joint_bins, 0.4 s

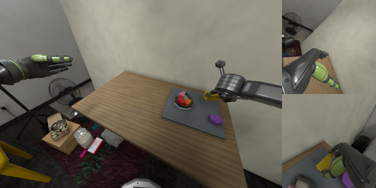R joints 116 63 -115 115 -129 91 -33, 518 -390 119, 56 6 -82, 10 -99 0, 44, tips 15 5 125, 15 83 126, 6 45 63, -10 42 56, -22 42 51. L joints 26 64 18 126 65 -68 118, 466 315 328, 66 -74 -9, -71 -66 23, 96, tips 15 12 123, 21 -106 124, 4 -106 125, -13 -107 122, -28 -104 102. Torso joints 296. Base. Camera 94 -7 457, 77 5 -63, 6 -100 -1

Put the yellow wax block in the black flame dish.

128 143 131 129 126 82 77 75 128 129 127 128 128 128 128 128 128 127 129 127 128 128 128 128 128 128 128 128 128 128 255 128 128 128 128 128 128 128 128 128 128 128 128 128 128 128 128 128 128 128
